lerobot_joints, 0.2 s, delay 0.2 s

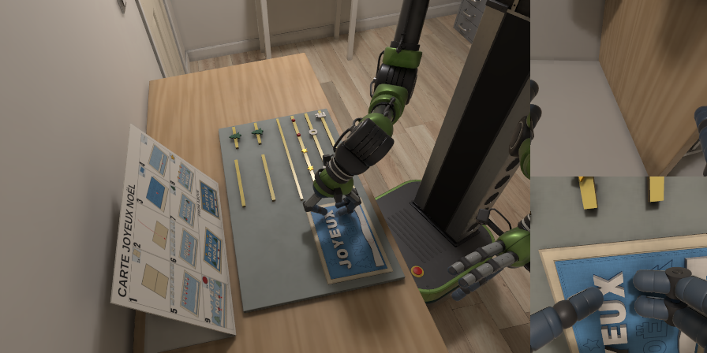R joints -37 20 91 -31 -87 -129, 540 62 26, -2 1 -100, -95 32 3, 22, tips 0 -20 129, 12 19 131, -12 19 131. L joints 35 -10 134 18 -99 -31, 492 371 144, 94 -5 -34, -34 2 -94, 126, tips 0 75 145, 12 -74 147, -12 -74 147. Torso joints 611. Base. Camera 869 469 776, -25 -61 -76, -88 47 -9
{"right_j1.pos": -37.4, "right_j2.pos": 20.4, "right_j3.pos": 90.5, "right_j4.pos": -31.2, "right_j5.pos": -87.2, "right_j6.pos": -129.1, "right_grip.pos": 18, "right_thumb_x.pos": 0.0, "right_thumb_y.pos": -20.2, "right_thumb_z.pos": 129.4, "right_index_x.pos": 11.5, "right_index_y.pos": 19.3, "right_index_z.pos": 130.8, "right_middle_x.pos": -11.5, "right_middle_y.pos": 19.1, "right_middle_z.pos": 131.2, "left_j1.pos": 35.2, "left_j2.pos": -10.3, "left_j3.pos": 134.3, "left_j4.pos": 18.3, "left_j5.pos": -99.1, "left_j6.pos": -31.2, "left_grip.pos": 100, "left_thumb_x.pos": 0.0, "left_thumb_y.pos": 75.1, "left_thumb_z.pos": 145.4, "left_index_x.pos": 11.5, "left_index_y.pos": -74.1, "left_index_z.pos": 146.5, "left_middle_x.pos": -11.5, "left_middle_y.pos": -74.1, "left_middle_z.pos": 146.5, "t1.pos": 611.3, "forward.pos": 0.0, "left.pos": 0.0, "turn_left.pos": 0.0}

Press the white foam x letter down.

{"right_j1.pos": -36.6, "right_j2.pos": 21.0, "right_j3.pos": 89.0, "right_j4.pos": -27.4, "right_j5.pos": -88.9, "right_j6.pos": -129.4, "right_grip.pos": 18, "right_thumb_x.pos": 0.0, "right_thumb_y.pos": -20.2, "right_thumb_z.pos": 129.2, "right_index_x.pos": 11.5, "right_index_y.pos": 19.4, "right_index_z.pos": 130.7, "right_middle_x.pos": -11.5, "right_middle_y.pos": 19.2, "right_middle_z.pos": 131.1, "left_j1.pos": 35.2, "left_j2.pos": -10.3, "left_j3.pos": 134.3, "left_j4.pos": 18.3, "left_j5.pos": -99.1, "left_j6.pos": -31.2, "left_grip.pos": 100, "left_thumb_x.pos": 0.0, "left_thumb_y.pos": 75.0, "left_thumb_z.pos": 145.5, "left_index_x.pos": 11.5, "left_index_y.pos": -74.1, "left_index_z.pos": 146.5, "left_middle_x.pos": -11.5, "left_middle_y.pos": -74.1, "left_middle_z.pos": 146.5, "t1.pos": 611.3, "forward.pos": 0.1, "left.pos": 0.1, "turn_left.pos": 0.0}
